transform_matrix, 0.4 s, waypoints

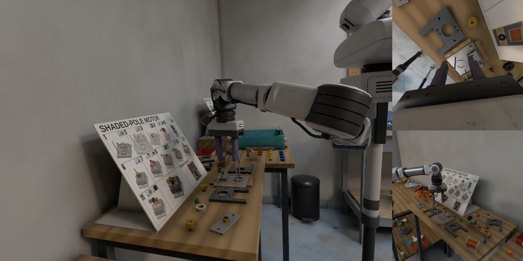R 612 84 111, 0 0 -100, 93 -37 0, 47. Base. Camera 470 806 304, 32 -94 -13, -95 -31 -7
matrix: 0.374 0.927 0.003 0.612 0.927 -0.374 -0.004 0.084 -0.002 0.004 -1.000 0.111; gripper: 0.047
base: 0.000 0.000 0.000

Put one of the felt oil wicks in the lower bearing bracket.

matrix: 0.261 0.965 0.002 0.661 0.965 -0.261 0.004 0.234 0.004 0.001 -1.000 0.061
